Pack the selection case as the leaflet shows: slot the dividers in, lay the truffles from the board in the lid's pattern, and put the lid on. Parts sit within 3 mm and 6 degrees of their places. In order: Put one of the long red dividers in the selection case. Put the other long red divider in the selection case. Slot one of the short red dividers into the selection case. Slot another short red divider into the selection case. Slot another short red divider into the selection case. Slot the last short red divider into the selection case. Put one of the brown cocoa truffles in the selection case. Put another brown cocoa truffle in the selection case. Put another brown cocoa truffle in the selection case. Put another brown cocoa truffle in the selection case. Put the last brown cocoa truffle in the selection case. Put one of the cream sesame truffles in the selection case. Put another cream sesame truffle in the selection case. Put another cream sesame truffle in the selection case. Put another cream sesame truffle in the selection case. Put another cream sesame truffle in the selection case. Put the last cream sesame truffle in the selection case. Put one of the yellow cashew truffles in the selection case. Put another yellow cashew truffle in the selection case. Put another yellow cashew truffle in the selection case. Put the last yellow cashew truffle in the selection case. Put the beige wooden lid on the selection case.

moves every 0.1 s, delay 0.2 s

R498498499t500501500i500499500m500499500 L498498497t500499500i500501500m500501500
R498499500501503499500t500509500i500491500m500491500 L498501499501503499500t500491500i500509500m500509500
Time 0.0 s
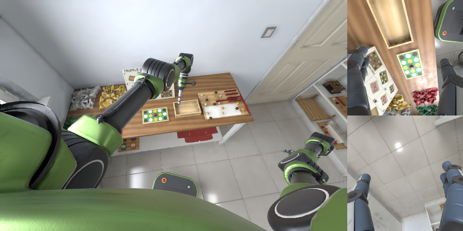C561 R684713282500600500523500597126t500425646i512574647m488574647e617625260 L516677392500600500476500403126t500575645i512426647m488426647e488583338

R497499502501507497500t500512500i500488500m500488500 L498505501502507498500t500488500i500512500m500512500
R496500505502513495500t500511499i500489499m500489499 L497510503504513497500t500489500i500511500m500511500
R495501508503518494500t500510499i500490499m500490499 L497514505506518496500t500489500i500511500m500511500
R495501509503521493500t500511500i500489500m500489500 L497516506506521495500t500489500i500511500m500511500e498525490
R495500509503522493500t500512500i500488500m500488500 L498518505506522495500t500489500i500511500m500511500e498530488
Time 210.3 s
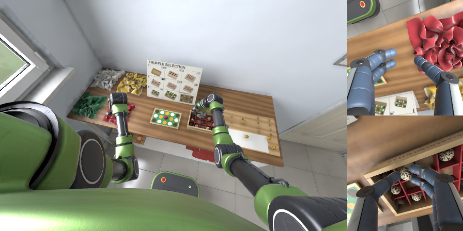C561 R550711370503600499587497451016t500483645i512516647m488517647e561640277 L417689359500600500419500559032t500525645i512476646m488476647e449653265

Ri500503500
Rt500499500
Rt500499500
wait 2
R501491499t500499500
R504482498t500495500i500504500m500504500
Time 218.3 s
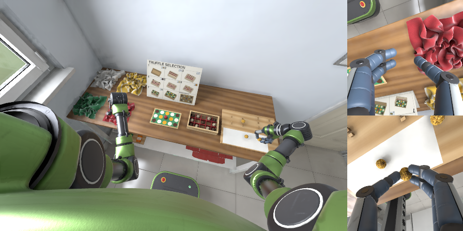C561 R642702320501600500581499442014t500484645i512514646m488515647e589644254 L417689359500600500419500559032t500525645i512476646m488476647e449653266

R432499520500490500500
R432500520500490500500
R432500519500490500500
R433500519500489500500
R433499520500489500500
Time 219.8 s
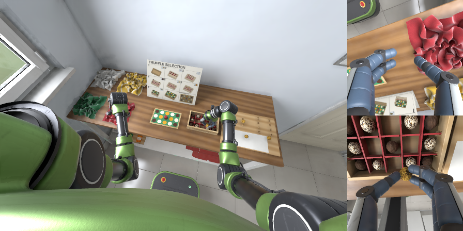C561 R560703346504600499598496482014t500484645i512514646m488515646e563649257 L417689359500600500419500559032t500525645i512476646m488476647e449653266

R498501500
R500500499
hold
hold
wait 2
R502500498
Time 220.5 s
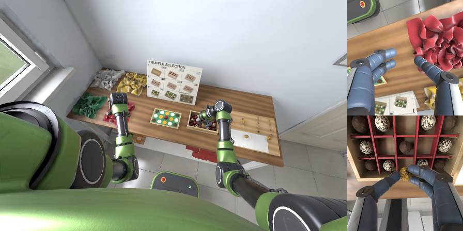C561 R555705347503600499599497484014t500484645i512514646m488515646e562648259 L417689359500600500419500559032t500525645i512476646m488476647e449653266

hold
hold
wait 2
R500506499
R500513499
R501517499
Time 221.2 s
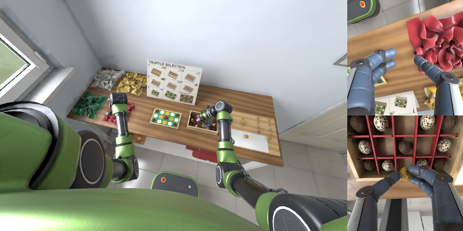C561 R556705347503600499599497484014t500484645i512514646m488515646e562648258 L417689359500600500419500559032t500525645i512476646m488476647e449653266

R501517500t500505498i500496499m500495498
Rt500502500i500499500m500498500
R500505499t500499500i500501500m500501500
R500501499t500498500i500502500m500502500
Rt500497500i500503500m500503500
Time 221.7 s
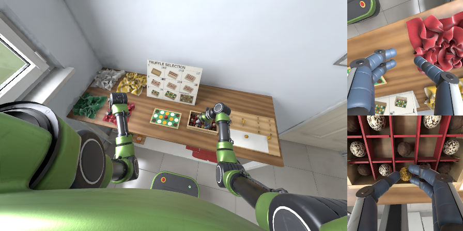C561 R556711347503600499599497484015t500483645i512515647m488515647e562648259 L417689359500600500419500559032t500525645i512476646m488476647e449653266

hold
Rt500499500i500503500m500503500
Rt500499500
Ri500502500
Rt500499500
hold
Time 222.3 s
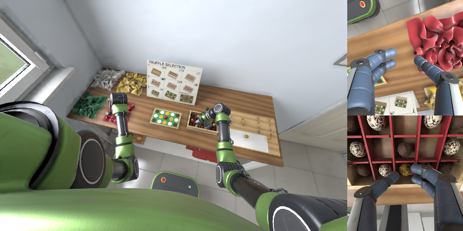C561 R556712347503600499599497484023t500480645i512519647m488520647e562648259 L417689359500600500419500559032t500525645i512476646m488476647e449653266

hold
R501490499
R504482498t500496500i500504500m500504500
R518475495501502500500
R534475491500504500500m500503500
R550482488500507500500
R561490486500508501500
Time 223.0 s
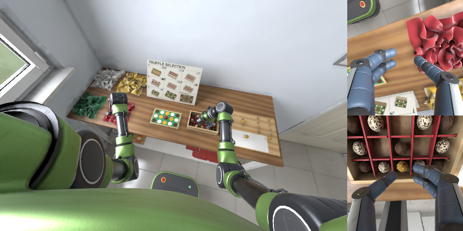C561 R559706346503600500598497483030t500476645i512523647m488523647e563649258 L417689359500600500419500559032t500525645i512476646m488476647e449653266

R566496484500509501500
R568498484500509501500
R568499484500509500500
R568499484500509500500
R568499484500510500500
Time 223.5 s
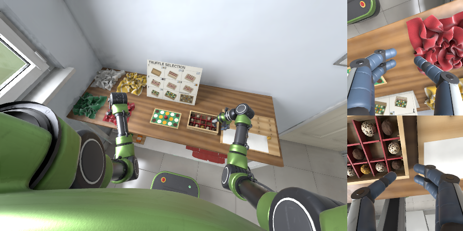C561 R584702341501600500596499471031t500475645i512524647m488524647e568649255 L417689359500600500419500559032t500525645i512476646m488476647e449653266

R568500483500510500500
R568500483500509500500
R568500483500509500500
R565502484500509500500
R560506486500508500500
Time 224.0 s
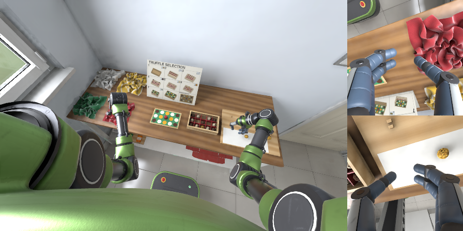C561 R613703334500600500591500459031t500475645i512524647m488524647e577647256 L417689359500600500419500559032t500525645i512476646m488476647e449653266

R544512489500506500500
R526516493
R511513496
R504507498
hold
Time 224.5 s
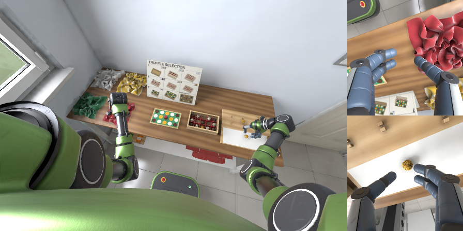C561 R632707330499600500587500450031t500475645i512524647m488524647e587643259 L417689359500600500419500559032t500525645i512476646m488476647e449653266

hold
hold
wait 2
R498499500
hold
hold
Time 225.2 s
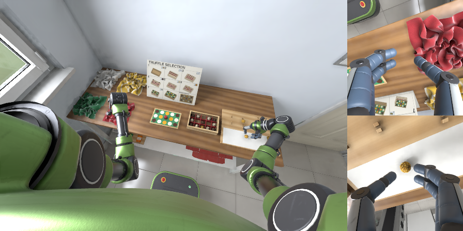C561 R633708329500600500587500450031t500475645i512524647m488524647e588643259 L417689359500600500419500559032t500525645i512476646m488476647e449653266

hold
hold
R500507499
R500516499
R500521498
R499521498
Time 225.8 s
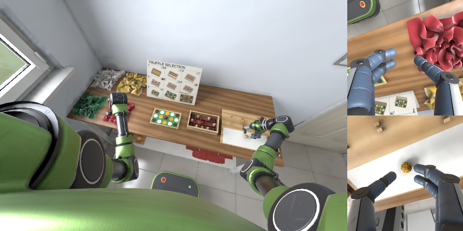C561 R633709330500600500587500450031t500475645i512524647m488524647e588643259 L417689359500600500419500559032t500525645i512476646m488476647e449653266

R499515499501501500500
hold
R500502499
Rt500503500i500496500m500495500
Rt500504500i500495500
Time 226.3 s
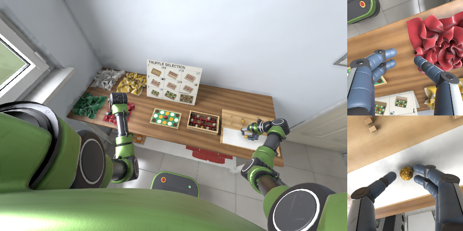C561 R633716329500600500586500450031t500475645i512524647m488524647e589643260 L417689359500600500419500559032t500525645i512476646m488476647e449653266

Rt500504500i500495500m500495500
Rt500504500i500495500m500494500
Rt500504500i500495500m500495500
Rt500504500i500495500m500494500
Rt500504501i500495500m500494500
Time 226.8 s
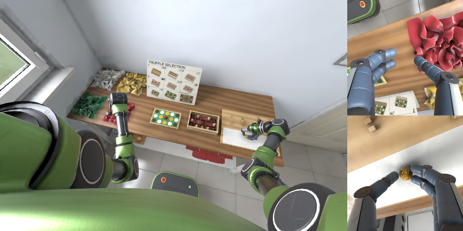C561 R633716329500600501586500450020t500480645i512518647m488517647e589643260 L417689359500600500419500559032t500525645i512476646m488476647e449653266

Rt500500501i500499500m500498499
Rt500503498i500497498m500497498
Rt500507497i500495498m500495498
Rt500509496i500494498m500493498
hold
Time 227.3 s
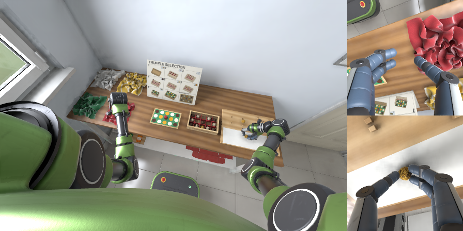C561 R633716329500600500586500450015t500482646i512514646m488514647e589643260 L417689359500600500419500559032t500525645i512476646m488476647e449653266

Rt500508497i500494498m500493497
Rm500492497
hold
hold
R499491499
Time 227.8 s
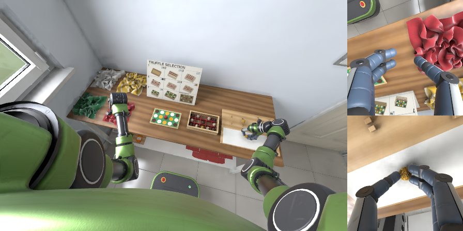C561 R633716329500600500586500450013t500483645i512514646m488514647e589643260 L417689359500600500419500559032t500525645i512476646m488476647e449653266

R499481500
R495468502
R488460505
R473465513
R458477521499499499500
R447490527
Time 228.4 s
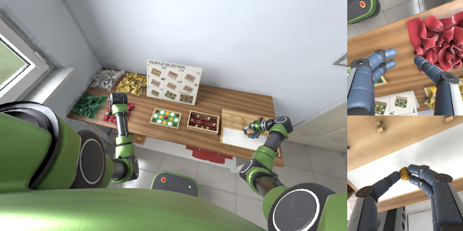C561 R631708330500600501586500450013t500483645i512514646m488514647e587644259 L417689359500600500419500559032t500525645i512476646m488476647e449653266

R442496529
R441498530
R441499529500500500500
R441499529
R441499530500500499500
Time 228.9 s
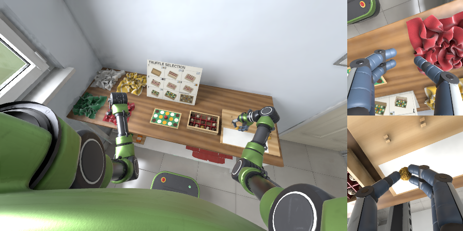C561 R611702341501600499587499450013t500483645i512514646m488514647e579646260 L417689359500600500419500559032t500525645i512476646m488476647e449653266

R441499530
R442499530
R441499530500499500500
R442499529
R444500528
